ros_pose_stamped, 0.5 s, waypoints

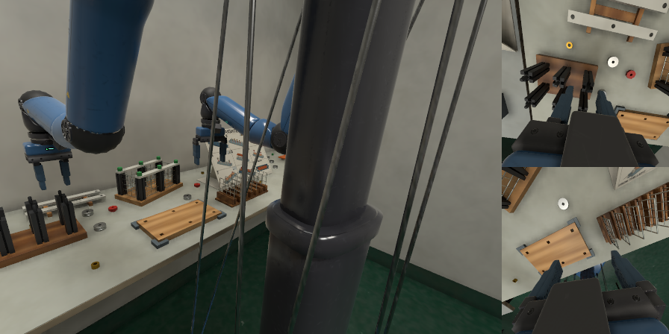R 454 -76 201, 0 0 -100, 0 -100 0, 94. L 531 386 157, 0 0 -100, 26 -97 0, 45. Base. Camera -306 280 439, 77 -56 -30, -57 -82 7
right_pose: {position: {x: 0.4545, y: -0.0765, z: 0.2007}, orientation: {x: 1.000, y: 0.000, z: 0.000, w: 0.000}}
right_gripper: {position: 0.0940}
left_pose: {position: {x: 0.5312, y: 0.3859, z: 0.1569}, orientation: {x: -0.991, y: -0.131, z: 0.000, w: 0.000}}
left_gripper: {position: 0.0446}
base: {forward: 0.0000, left: 0.0000, turn_left: 0.000}

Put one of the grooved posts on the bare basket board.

right_pose: {position: {x: 0.4545, y: -0.0764, z: 0.2007}, orientation: {x: 1.000, y: 0.000, z: 0.000, w: 0.000}}
left_pose: {position: {x: 0.5312, y: 0.3798, z: 0.0777}, orientation: {x: -0.991, y: -0.131, z: 0.000, w: 0.000}}
base: {forward: 0.0000, left: -0.0002, turn_left: 0.000}
